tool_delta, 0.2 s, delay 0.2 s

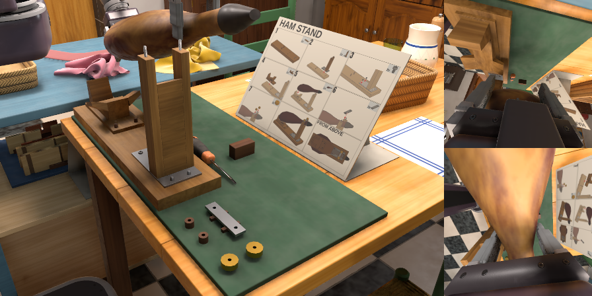R -58 238 918, -2 100 1, 83 1 55, 73. L -246 373 1199, 38 75 -53, 82 -1 57, 94. Base. Camera 1310, 0 50 87, 100 1 0

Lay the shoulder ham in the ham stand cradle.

R504452473499499499490 L482451496502494500499 B500500500
